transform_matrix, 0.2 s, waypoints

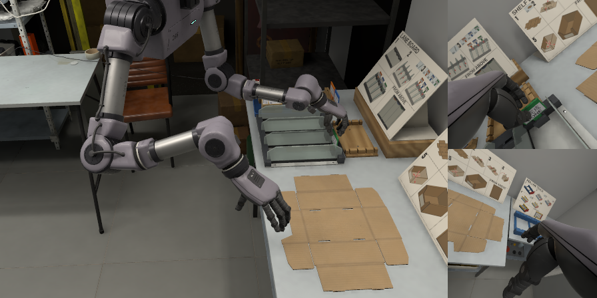R 468 -407 270, 0 0 -100, 100 0 0, 96, tips 15 -12 123, 26 105 124, 5 106 125, -16 106 122, -40 102 103. L 544 267 95, 10 3 -99, -94 -33 -11, 14, tips 15 -33 124, 22 -63 125, 5 -61 125, -12 -61 121, -30 -59 109. Base. Camera 685 -1134 1016, -32 74 -59, 93 38 -2
right matrix: 0.000 1.000 0.000 0.468 1.000 0.000 0.000 -0.407 0.000 0.000 -1.000 0.270; gripper: 0.096; thumb: 0.015 -0.012 0.123; index: 0.026 0.105 0.124; middle: 0.005 0.106 0.125; ring: -0.016 0.106 0.122; little: -0.040 0.102 0.103
left matrix: 0.332 -0.938 0.102 0.544 -0.943 -0.331 0.032 0.267 0.004 -0.106 -0.994 0.095; gripper: 0.014; thumb: 0.015 -0.033 0.124; index: 0.022 -0.063 0.125; middle: 0.005 -0.061 0.125; ring: -0.012 -0.061 0.121; little: -0.030 -0.059 0.109
base: 0.000 0.000 0.000

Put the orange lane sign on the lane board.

right matrix: 0.000 1.000 0.000 0.468 1.000 0.000 0.000 -0.406 0.000 0.000 -1.000 0.270
left matrix: 0.313 -0.944 0.102 0.540 -0.950 -0.311 0.031 0.286 0.002 -0.106 -0.994 0.118; gripper: 0.015; thumb: 0.015 -0.032 0.124; index: 0.022 -0.062 0.125; middle: 0.005 -0.062 0.125; ring: -0.012 -0.062 0.122; little: -0.031 -0.062 0.109
base: 0.000 0.000 0.001
